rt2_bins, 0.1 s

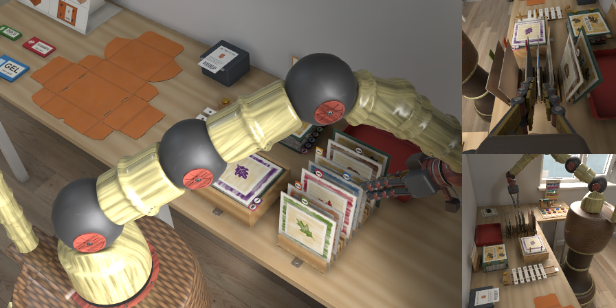R 558 -299 995, -5 71 -71, 100 -1 -9, 14. Base. Camera -253 -620 2075, 49 45 -75, 61 -79 -8

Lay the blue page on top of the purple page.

0 128 131 125 128 128 128 228 128 128 128
